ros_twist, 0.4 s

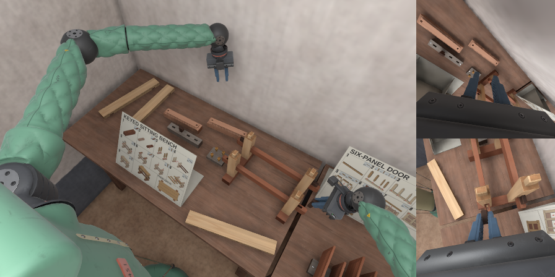R 754 -265 247, -5 47 -88, 99 12 1, 12. L 892 357 363, 2 -16 -99, 67 -73 13, 29. Base. Camera 234 -222 1193, 38 40 -83, 71 -70 -1

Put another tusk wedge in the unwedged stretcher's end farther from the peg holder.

right_twist: {linear: {x: -0.008, y: 0.045, z: -0.069}, angular: {x: 0.00, y: 0.00, z: 0.00}}
right_gripper: {position: 0.000}
left_twist: {linear: {x: -0.001, y: 0.000, z: 0.001}, angular: {x: 0.00, y: 0.00, z: 0.00}}
left_gripper: {position: 0.029}
cmd_vel: {linear: {x: 0.000, y: 0.000}, angular: {z: -0.003}}
